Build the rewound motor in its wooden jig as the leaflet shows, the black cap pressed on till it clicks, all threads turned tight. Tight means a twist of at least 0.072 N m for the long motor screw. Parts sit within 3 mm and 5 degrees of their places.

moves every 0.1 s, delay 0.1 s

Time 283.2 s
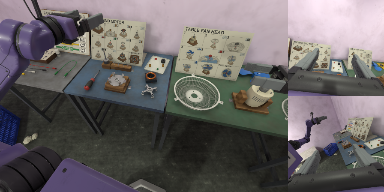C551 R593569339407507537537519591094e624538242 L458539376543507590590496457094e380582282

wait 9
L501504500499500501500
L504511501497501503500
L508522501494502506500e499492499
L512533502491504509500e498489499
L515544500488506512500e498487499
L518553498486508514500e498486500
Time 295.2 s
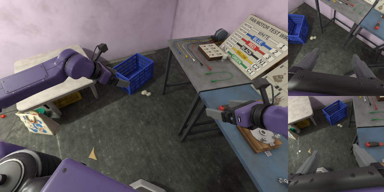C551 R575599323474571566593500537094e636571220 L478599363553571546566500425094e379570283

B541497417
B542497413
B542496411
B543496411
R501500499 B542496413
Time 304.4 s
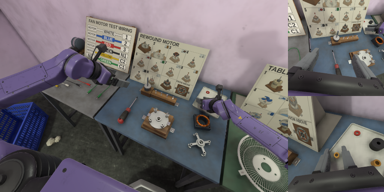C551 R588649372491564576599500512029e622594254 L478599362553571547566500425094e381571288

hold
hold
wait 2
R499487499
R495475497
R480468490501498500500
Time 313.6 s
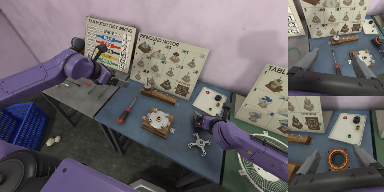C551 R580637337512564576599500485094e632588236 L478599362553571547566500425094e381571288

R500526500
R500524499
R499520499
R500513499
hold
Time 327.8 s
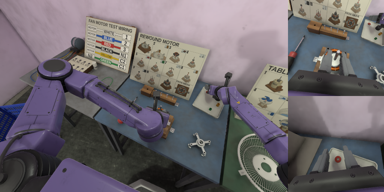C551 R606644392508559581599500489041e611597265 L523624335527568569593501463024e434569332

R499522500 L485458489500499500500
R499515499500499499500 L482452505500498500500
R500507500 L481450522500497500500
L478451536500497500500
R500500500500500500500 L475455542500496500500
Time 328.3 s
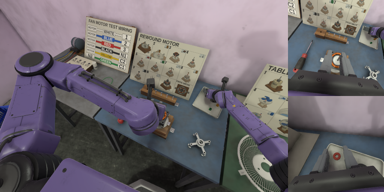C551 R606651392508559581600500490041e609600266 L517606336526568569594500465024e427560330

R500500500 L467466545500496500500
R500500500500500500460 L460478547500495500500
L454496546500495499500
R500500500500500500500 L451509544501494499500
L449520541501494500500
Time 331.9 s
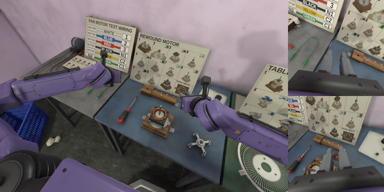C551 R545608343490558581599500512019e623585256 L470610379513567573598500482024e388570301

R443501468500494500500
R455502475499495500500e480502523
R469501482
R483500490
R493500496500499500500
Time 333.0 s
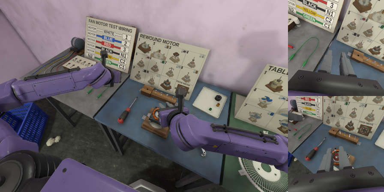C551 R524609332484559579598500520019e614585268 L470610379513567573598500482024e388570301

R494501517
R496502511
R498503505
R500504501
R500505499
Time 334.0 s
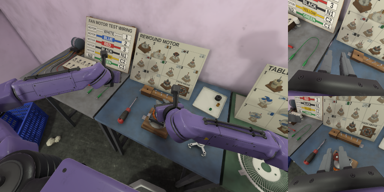C551 R522612338484559579598500520019e611587270 L470610379513567573598500482024e388570301

hold
hold
R500500500
R500506500
R500517500
R500528500
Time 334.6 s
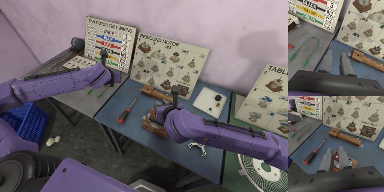C551 R522613338484559579598500520019e611587270 L470610379513567573598500482024e388570301

R501534500
R500535500
R501532500
R500524500500500500510
R500514499500500500508
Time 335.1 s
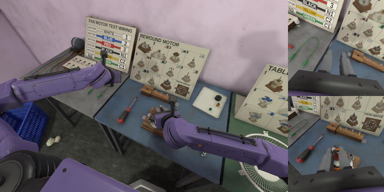C551 R522626338484559579598500520019e610594268 L470610379513567573598500482024e388570301

hold
hold
hold
hold
R501496496 L500500500
R503486488
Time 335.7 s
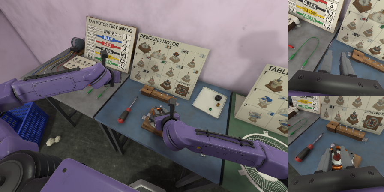C551 R522628338484558580598500520027e610595267 L470610379513567573598500482024e388570301

R511477480500501500500e513490492
R524475475500502500500
R541484479499504500500
R556496489498506500500
R564507503498507500500
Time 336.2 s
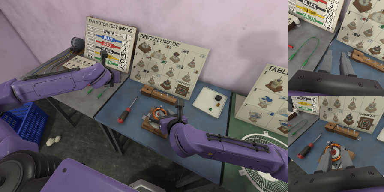C551 R529621331486559580598500518027e617592262 L470610379513567573598500482024e388570301

R567515514498508500500
R565519522498508500503
R563521527498508500500
R562522530499507500500e510502475
R561522531499507500500e507502481
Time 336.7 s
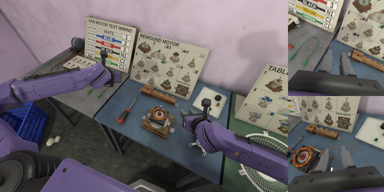C551 R555626336494561579600500507030e628590246 L470610379513567573598500482024e388570301

R562523532499507500500e504504486
R561522532498507500500e502503492
R561523531498507500500
R560522531499507500500
R555520528499507500500
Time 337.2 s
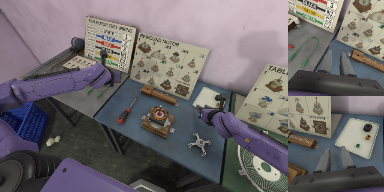C551 R580636349502563578600501497030e630591240 L470610379513567573598500482024e388570301

R546517523499506500500
R533512517
R521508511499503499500
R512504506
hold
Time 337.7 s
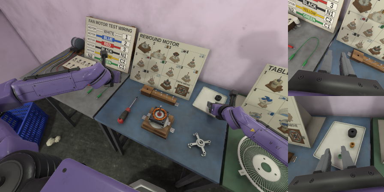C551 R598642358507564576599501490030e629591242 L470610379513567573598500482024e388570301

hold
hold
R500509500
R500518500
R500524500
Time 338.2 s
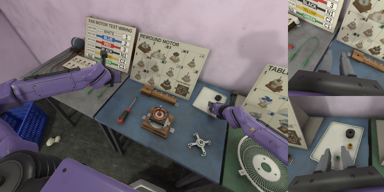C551 R600644359509564576599500489030e629592242 L470610379513567573598500482024e388570301

R500522500
R500514500
hold
hold
hold
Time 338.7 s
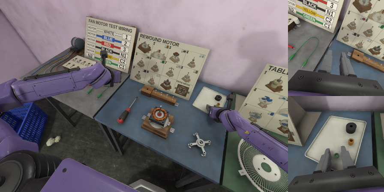C551 R600651359509564576599500489030e627595243 L470610379513567573598500482024e388570301

R500500500500500500470
hold
hold
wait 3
R498485499
R493472497501499500500
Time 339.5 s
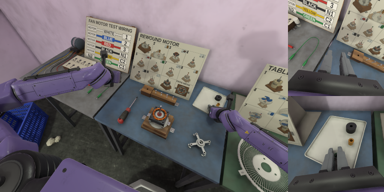C551 R600651359509565576599500489013e627595243 L470610379513567573598500482024e388570301

R478463491500497500500
R460465484500495500500e504491497
R446467478500494500500
R440469476500493500500
R438470475500493500500
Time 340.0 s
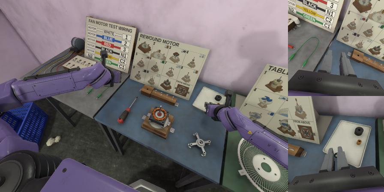C551 R587637354505564577600500494013e629591242 L470610379513567573598500482024e388570301

R438472475499492500500
R438472475500492500500
R438472475499492500500
R437471475500493500500e490496524
R438471475499493500500
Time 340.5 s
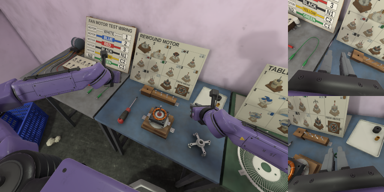C551 R561625343496564577600500505013e628587246 L470610379513567573598500482024e388570301

R438471475500493500500
R439471475500492500500
R441473476500493500500
R446475477499493500500
R459481483
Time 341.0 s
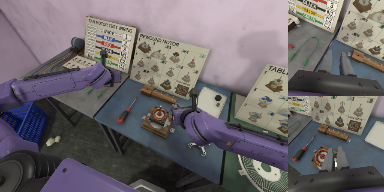C551 R536613333489564576599500515013e621584259 L470610379513567573598500482024e388570301

R472487488500496500500
R483492493
R489495495
R493497497500499501500
hold
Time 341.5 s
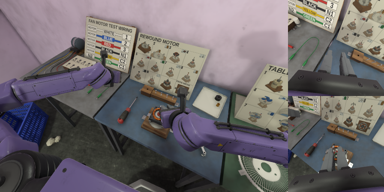C551 R526609329486564575598500519013e615580267 L470610379513567573598500482024e388570301

R499499500
hold
hold
hold
R497500510
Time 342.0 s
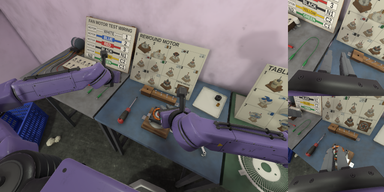C551 R525608328485564575598500520013e615580268 L470610379513567573598500482024e388570301

R494501519
R492501525
R492501523
R495502515
R497503507
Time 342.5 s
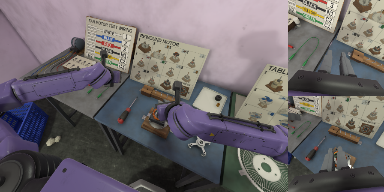C551 R523609336485565575598500520013e612580271 L470610379513567573598500482024e388570301

R499505501
R500505500
R500506500
R500505500
R500504500
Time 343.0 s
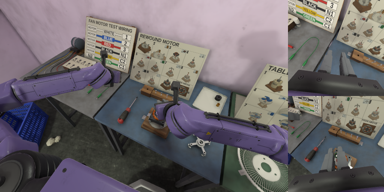C551 R522611337485564575598500520013e611581271 L470610379513567573598500482024e388570301

hold
hold
hold
R500511500
R500522500
R500532500e499519496
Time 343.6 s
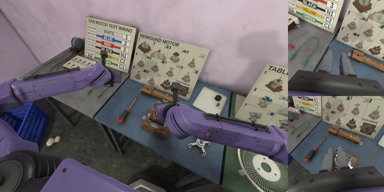C551 R522612337485564575598500520013e611582271 L470610379513567573598500482024e388570301

R501534499e498521495
R501532499e499521494
R500527499500500500512e499515496
R500518500e498509498
Re499504499
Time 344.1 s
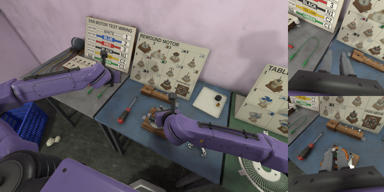C551 R522625337485564575598500520025e610590269 L470610379513567573598500482024e388570301

hold
R500498498
R502489491
R505479483500499500503
R516477476500497500500
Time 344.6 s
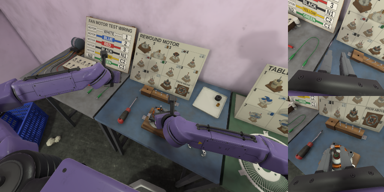C551 R522627336485564575598500520025e611591269 L470610379513567573598500482024e388570301

R528483473499493499504
R544497477498489499500
R555510482497485499505
R560520483497483499500
R560524480498483499504
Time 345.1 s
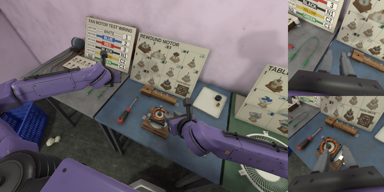C551 R535622327478566572595500530037e624586254 L470610379513567573598500482024e388570301

R557527474498484499500
R554528469498486500503
R550528466498487500500
R546526467498488500500
R536521474499491499500
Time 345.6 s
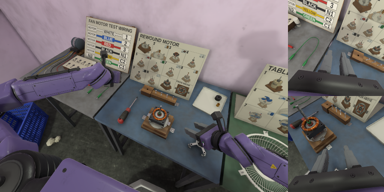C551 R558633316463568563586500551044e636581222 L470610379513567573598500482024e388570301

R526515482499494499500
R513508490
R506504496499498500500
hold
hold
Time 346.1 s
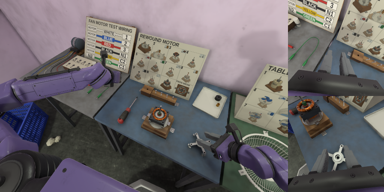C551 R569639309458569559581500558044e636578209 L470610379513567573598500482024e388570301

hold
hold
R500508500
R500516499
R500521499
R500519499
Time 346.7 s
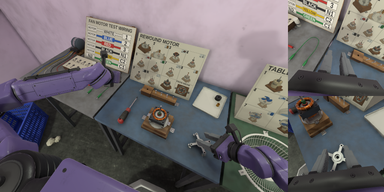C551 R569641309458569558581500559044e636578209 L470610379513567573598500482024e388570301

R499512500
R500506500
hold
hold
hold
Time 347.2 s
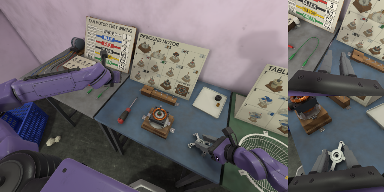C551 R569646309458569558581500559044e636580211 L470610379513567573598500482024e388570301

R500500500500500500460
R500500500500500500460
R499500500500500500460
hold
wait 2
R499485501e500498496
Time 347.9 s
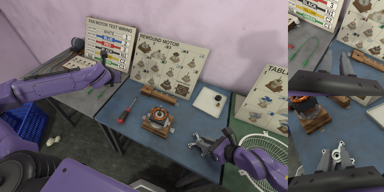C551 R569646309458569558581500559026e636580211 L470610379513567573598500482024e388570301

R495470503e500497497
R482457510500498500500
R467454517500496500500
R456454524500494500500
R451454527500494500500
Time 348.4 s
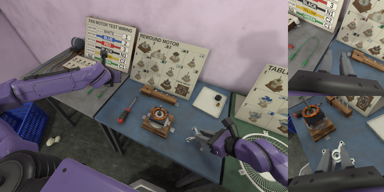C551 R562632313456569557580500561026e636579214 L470610379513567573598500482024e388570301

R450455527501494500500
R450455526501494500500e489495561
R450454526501494500500e485492561
R451456526500494501500e480492560
R456461523500495501500
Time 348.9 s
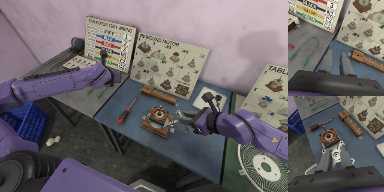C551 R542614324452569553574500567026e633577238 L470610379513567573598500482024e388570301

R464468519
R475477512501498500500
R485485507501498500500
R493492503
hold
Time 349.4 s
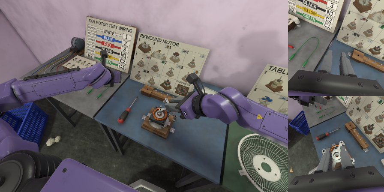C551 R529603330449569551571500571026e626573254 L470610379513567573598500482024e388570301

hold
hold
R492500507
R484500513
R478504518
R479509517
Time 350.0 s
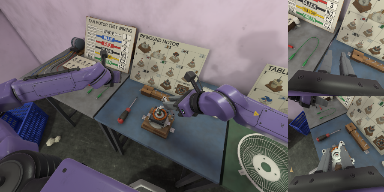C551 R527602332449569551570500571026e624573257 L470610379513567573598500482024e388570301

R485515512
R493518505
R498516501
R501512499
R500509500
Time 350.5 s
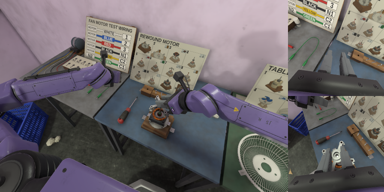C551 R521608336449569551570500571026e620575263 L470610379513567573598500482024e388570301

R500507500
R500505500
hold
hold
hold
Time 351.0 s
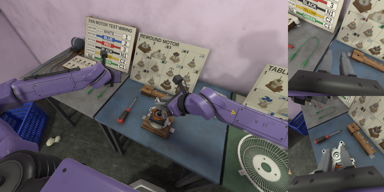C551 R521611336449569551570500571026e620576263 L470610379513567573598500482024e388570301

hold
R500510500
R499520500
R499528499
R499528499
R500523500
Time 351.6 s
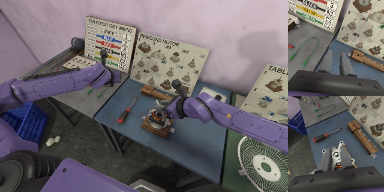C551 R521617336449569551570500571026e620579263 L470610379513567573598500482024e388570301

R500516500
R500511500
R500508500
hold
hold
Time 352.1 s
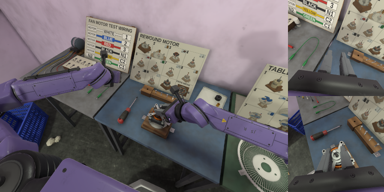C551 R521623336449569551570500571026e619582263 L470610379513567573598500482024e388570301

hold
R500501500499500500513
hold
R500501500
hold
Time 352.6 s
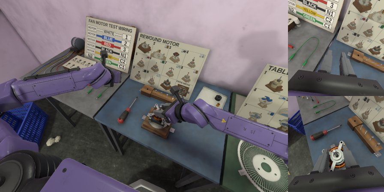C551 R521624336448569551570500571039e619582262 L470610379513567573598500482024e388570301

R504494496
R509484490
R521478488501502500500e515492481
R535479489501506500500
R549490499501511500500
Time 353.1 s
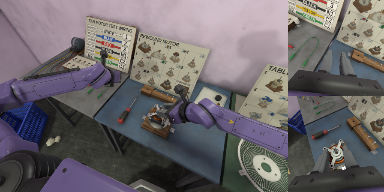C551 R525619334449569552571500570039e622580260 L470610379513567573598500482024e388570301

R559504511502516501500
R564514522503519501497
R566520527503521501500
R567520529503522500500
R567521529503522500500
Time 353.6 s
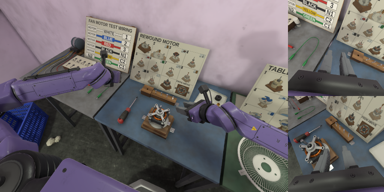C551 R549622340462567564586499551036e629581246 L470610379513567573598500482024e388570301

R567521528503522500500
R567521527503522501500e502514487
R567521527503522501500e501514490
R567521527503522501500
R568521527504522501500
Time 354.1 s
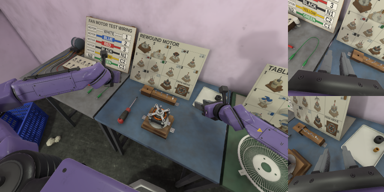C551 R577630351483564575597499522036e631585240 L470610379513567573598500482024e388570301

R568520527504522501500
R565519526503522500497
R561518524503520500500
R550515519502517500500
R535510513502512500500
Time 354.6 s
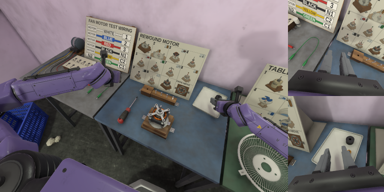C551 R604639362506560580600499492033e630589241 L470610379513567573598500482024e388570301

R521506508502508500500
R513504505501505500500
R509503504
hold
R502500501500501500500
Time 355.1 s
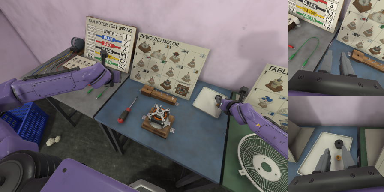C551 R613641366514559580598500483033e629591243 L470610379513567573598500482024e388570301

hold
hold
hold
R500508500
R500515501
R499520500
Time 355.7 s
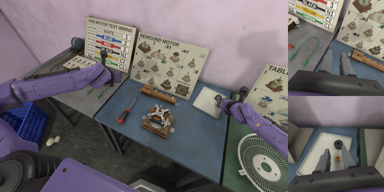C551 R613641366515559579598500482033e628591243 L470610379513567573598500482024e388570301

R499519500
R500513499
hold
R500502500
hold
